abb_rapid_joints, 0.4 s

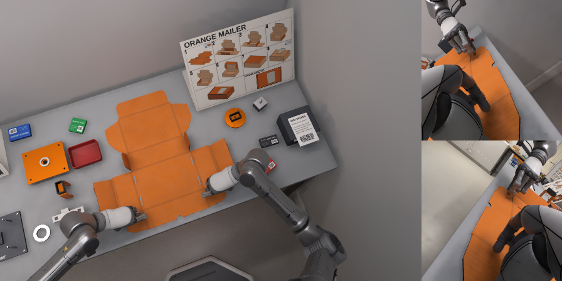R joints 6 33 -15 114 75 -83 -57, 459 -201 789, 0 16 -99, 1 99 16, 33, tips 14 15 122, 17 81 124, 7 47 80, -11 44 71. L joints 28 50 -55 117 78 -48 -39, 460 112 789, 0 -16 -99, 0 99 -16, 32, tips 14 -15 122, 17 -81 123, 7 -47 80, -11 -44 71. Torso joints 769. Base. Camera 241 -100 2099, 30 -11 -95, -34 -94 0
T_ROB_R: MoveAbsJ [6.4,32.7,-14.9,113.9,74.9,-83.3,-57.4], vmax, fine, tool0;
T_ROB_R: g_MoveTo 33.1;
T_ROB_R: Set_thumb [13.9,15.0,121.9];
T_ROB_R: Set_index [16.6,81.3,123.9];
T_ROB_R: Set_middle [6.8,47.3,80.2];
T_ROB_R: Set_ring [-11.0,43.8,71.0];
T_ROB_L: MoveAbsJ [27.6,50.5,-55.2,116.7,77.9,-47.6,-39.4], vmax, fine, tool0;
T_ROB_L: g_MoveTo 32.5;
T_ROB_L: Set_thumb [13.9,-15.4,121.8];
T_ROB_L: Set_index [16.6,-81.3,123.1];
T_ROB_L: Set_middle [6.7,-46.9,80.2];
T_ROB_L: Set_ring [-10.6,-43.6,71.3];
Set_torso [769.5];
Set_base [0.0,0.0,0.0];

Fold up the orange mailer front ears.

T_ROB_R: MoveAbsJ [7.1,33.3,-14.4,116.8,76.0,-84.2,-54.5], vmax, fine, tool0;
T_ROB_R: g_MoveTo 17.9;
T_ROB_R: Set_thumb [15.7,25.0,122.3];
T_ROB_R: Set_middle [6.8,47.2,79.7];
T_ROB_R: Set_ring [-11.0,43.8,70.5];
T_ROB_L: MoveAbsJ [28.4,51.3,-54.4,119.4,77.8,-48.4,-36.8], vmax, fine, tool0;
T_ROB_L: g_MoveTo 18.0;
T_ROB_L: Set_thumb [15.7,-23.8,122.1];
T_ROB_L: Set_index [16.4,-81.2,122.9];
T_ROB_L: Set_middle [6.6,-46.9,80.3];
T_ROB_L: Set_ring [-10.6,-43.6,71.4];
